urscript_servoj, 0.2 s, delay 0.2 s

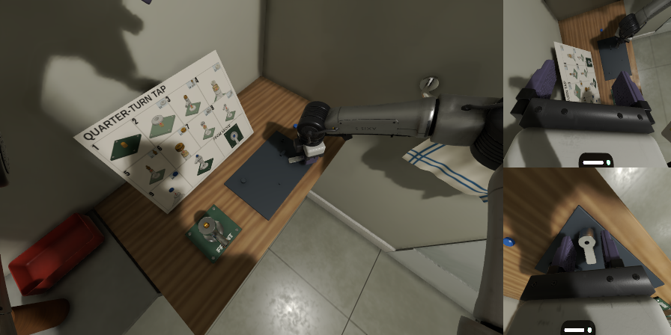R joints 105 33 -127 97 -87 69 144, 547 -223 45, 3 -18 -98, -99 -11 -1, 43. L joints 98 26 -40 93 -95 100 -4, 530 103 518, 48 -54 -70, -87 -42 -27, 94. Torso joints 263. Base. Head -4 62. Camera 225 -5 574, 47 -4 -88, -8 -100 0
servoj([1.8333, 0.5751, -2.2084, 1.6960, -1.5198, 1.2098, 2.5182]) # right
rq_move(138) # right
servoj([1.7184, 0.4493, -0.7004, 1.6145, -1.6639, 1.7393, -0.0666]) # left
rq_move(0) # left
set_torso([0.263])
set_base([0.000, 0.000, 0.0000])
set_head([-0.0769, 1.0745])

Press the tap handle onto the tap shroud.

servoj([1.7658, 0.5935, -2.1649, 1.6744, -1.5671, 1.2200, 2.5313]) # right
servoj([1.7191, 0.4489, -0.7004, 1.6135, -1.6639, 1.7393, -0.0670]) # left
set_base([0.000, 0.000, -0.0001])
set_head([-0.0740, 1.0734])
